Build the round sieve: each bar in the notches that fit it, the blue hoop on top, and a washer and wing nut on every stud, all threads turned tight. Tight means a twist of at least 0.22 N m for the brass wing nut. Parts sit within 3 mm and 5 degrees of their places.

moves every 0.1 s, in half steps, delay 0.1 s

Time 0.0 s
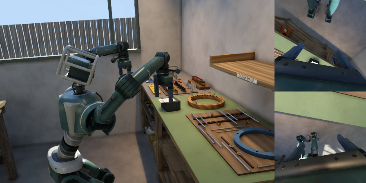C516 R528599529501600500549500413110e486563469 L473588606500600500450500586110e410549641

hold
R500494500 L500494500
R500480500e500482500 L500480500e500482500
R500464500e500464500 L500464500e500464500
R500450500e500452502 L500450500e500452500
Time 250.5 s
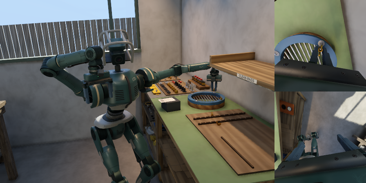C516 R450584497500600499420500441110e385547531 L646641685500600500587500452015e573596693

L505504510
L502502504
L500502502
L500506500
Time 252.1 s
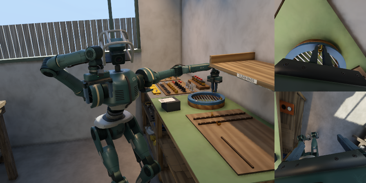C516 R450584497500600499420500441110e385547531 L647643687500600501557501418015e573597692

L500502500500618500500
L500502500500618500500
L500502500500616500500
L500500500500618500500
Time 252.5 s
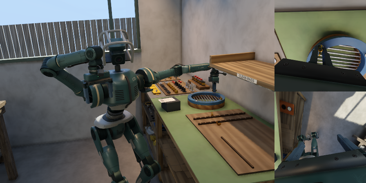C516 R450584497500600499420500441110e385547531 L647643688500600500478500403015e573596693

L500500500500618500500
L500500500500620500500
L500498500502618500500
L500498498502618500500
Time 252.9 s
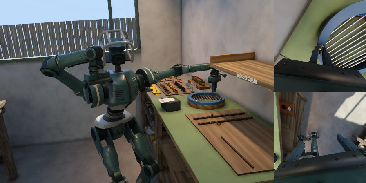C516 R450584497500600499420500441110e385547531 L648643688500600500413500451015e573596693

L500496498500616500500
L500496498500610500500
L500496498500572500500
hold
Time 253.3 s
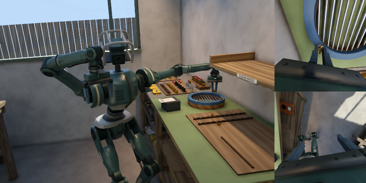C516 R450584497500600499420500441110e385547531 L648643688500600500405500530015e573596692

L498496498500506500500
hold
hold
L500498500
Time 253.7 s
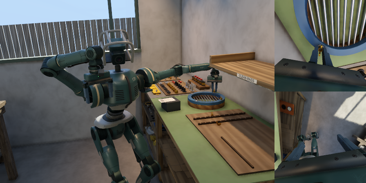C516 R450584497500600499420500441110e385547531 L648643688500600500409500543015e573596692

hold
hold
hold
L500500500
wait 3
L500500500500494500531
L500498498500460500500
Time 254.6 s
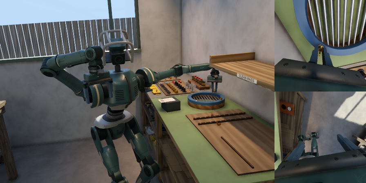C516 R450584497500600499420500441110e385547531 L648643688500600500409500542015e574596692

L498496498500422500500
L498496498500402500500
L500498500498400500500
L500500500498398500500
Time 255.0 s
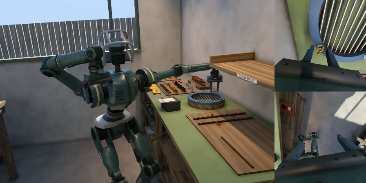C516 R450584497500600499420500441110e385547531 L648643688500600501400500498045e574596692

L500502500500396500500
L500500500500398500500
L500500498500400500500
L500500498500398500500
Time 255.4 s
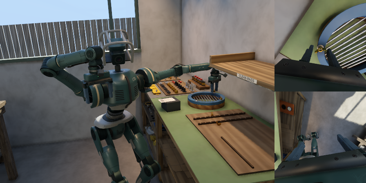C516 R450584497500600499420500441110e385547531 L648643688500600500426500432046e574596692

L500500498500398500500
L500500500500398500500
L500500500500398500500
L500500500500398500500
